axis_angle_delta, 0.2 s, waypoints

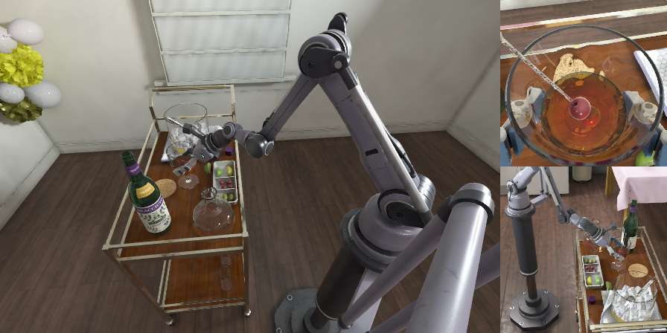R 612 104 855, 66 42 -62, 54 -84 0, 82. Camera 53 416 1392, 46 -57 -68, -77 -63 0

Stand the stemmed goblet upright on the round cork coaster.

position: 2.6 2.3 0.3; rotation: 0.00 0.00 -1.00 0.5; gripper: 7.2
